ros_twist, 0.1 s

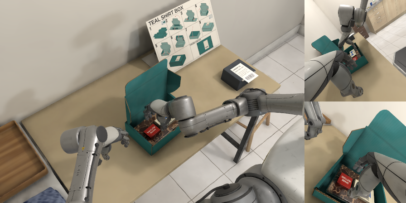R 589 57 101, 7 1 -100, 100 6 7, 63, tips 12 10 134, 25 88 136, 7 89 136, -11 88 131. L 560 269 138, 1 -10 -99, -10 99 -10, 65, tips 12 -10 134, 25 -92 136, 6 -92 135, -12 -93 131. Base. Camera 12 555 1148, 49 -41 -77, -63 -77 1

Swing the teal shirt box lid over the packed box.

right_twist: {linear: {x: -0.018, y: -0.023, z: 0.040}, angular: {x: 0.01, y: -0.05, z: 0.00}}
right_gripper: {position: 0.069}
right_thumb: {thumb_x: 0.002, thumb_y: 0.012, thumb_z: -0.005}
right_index: {index_x: 0.000, index_y: 0.000, index_z: 0.000}
right_middle: {middle_x: 0.000, middle_y: 0.000, middle_z: 0.000}
right_ring: {ring_x: 0.000, ring_y: 0.000, ring_z: 0.000}
left_twist: {linear: {x: 0.000, y: 0.000, z: 0.000}, angular: {x: 0.00, y: 0.00, z: 0.00}}
left_gripper: {position: 0.065}
left_thumb: {thumb_x: 0.000, thumb_y: 0.000, thumb_z: 0.000}
left_index: {index_x: 0.000, index_y: 0.000, index_z: 0.000}
left_middle: {middle_x: 0.000, middle_y: 0.000, middle_z: 0.000}
left_ring: {ring_x: 0.000, ring_y: 0.000, ring_z: 0.000}
cmd_vel: {linear: {x: 0.000, y: 0.000}, angular: {z: 0.00}}
